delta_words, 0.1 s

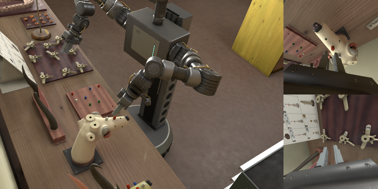R -331 986 1355, -43 86 -27, 62 50 60, 20. L 7 918 845, -47 88 -8, -28 -24 -93, 19. Base. Camera 1162, 9 68 72, 99 -13 0

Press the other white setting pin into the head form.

R right 0 L left 22 up 11 away 35 tipaway 1 cw 3 tipright 3 open 3 B500500500
